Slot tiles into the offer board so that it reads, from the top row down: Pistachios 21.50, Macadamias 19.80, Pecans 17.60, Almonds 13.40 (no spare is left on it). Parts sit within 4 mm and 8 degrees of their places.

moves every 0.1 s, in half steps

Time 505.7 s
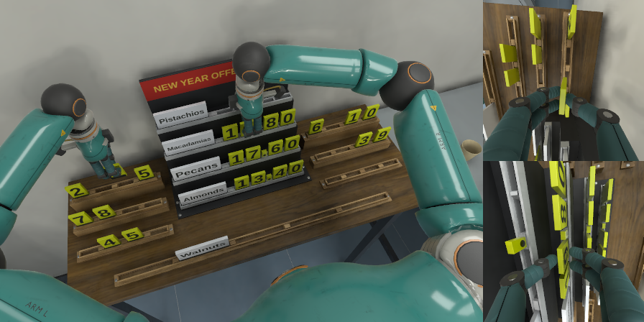C556 R496651382494598519527520406019t500481645i512518646m488518646e572606362 L413658354498600505472494596003t500509645i512490646m488489646e397607279

R535460511498502499500 L580454505506500501500e514476516
R568478521496500498500 L581456507506500501500e517482524
R591490533495500497500 L584460511506500501500e520482528
R601494535492500498500 L583458513506500501500e525474530
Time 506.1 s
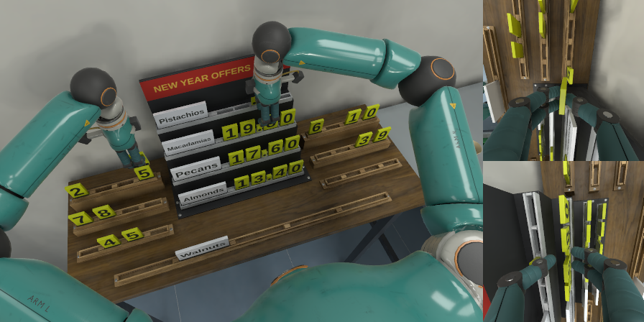C556 R509645387495598517527518405022t500480645i512520646m488520646e583603361 L431648356496599511472489595003t500509645i512490646m488489646e400602284

R604498534492500498500 L583460513506500501500e528478537
R604504534493500496500 L584464515506500501500e533480541
R601510535493500496500 L583466522506500501500
R602516538492498498500 L581468525506500501500
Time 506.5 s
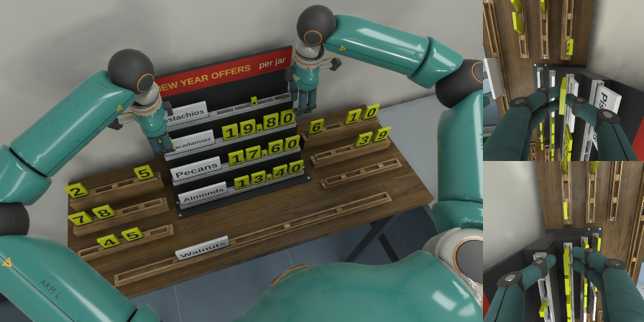C556 R531645394497599512527512405023t500480645i512520646m488520646e600605359 L449640360495599516472484595003t500509645i512490646m488489646e408597293

R601522535492498498500 L580472532508500502500
R599528534493500496500 L580474536508500502500
R597536533493500496500 L579478542508500502500
R595542534493500496500 L576482549506500501500
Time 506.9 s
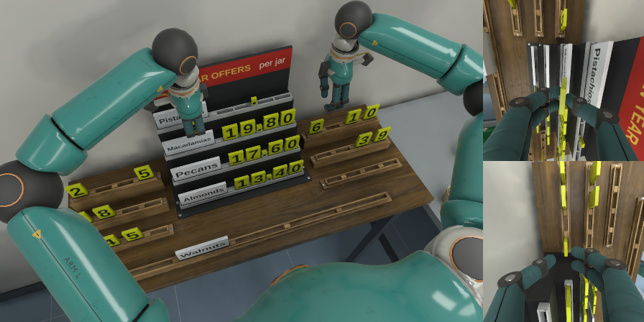C556 R553651401498600506528506404023t500480645i512520646m488520646e614609356 L467634368494598521472478594003t500509645i512490646m488489646e419594304

R591550533495500497500e547514479 L570488557506500501500
R586556530494500499500 L563494561508502502500
R570552522494500499500 L550498557
R550542516496500498500 L535500547505500503500
